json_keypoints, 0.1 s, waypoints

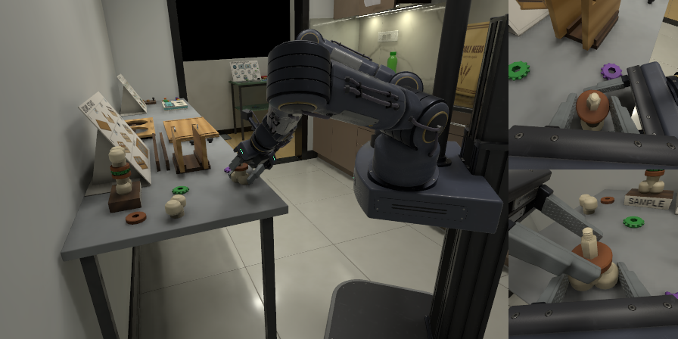R 510 122 839, 31 86 -41, 94 -33 0, 69. L 509 123 883, 67 -35 -65, -46 -89 0, 49. Base. Camera 138 950 1206, 34 -87 -36, -94 -35 -5
{"right": {"points": [473.8, 18.4, 888.2, 468.7, 136.4, 839.0, 552.2, 106.7, 839.0]}, "left": {"points": [428.7, 164.9, 961.9, 493.7, 93.0, 883.3, 525.2, 153.9, 883.5]}, "base": [0.0, 0.0, 0.000]}

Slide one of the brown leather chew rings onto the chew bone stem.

{"right": {"points": [472.3, 18.8, 888.3, 473.6, 135.2, 839.3, 547.5, 107.6, 839.3]}, "left": {"points": [428.8, 165.5, 961.6, 489.0, 84.3, 883.3, 530.0, 162.8, 883.4]}, "base": [0.0, 0.3, 0.000]}
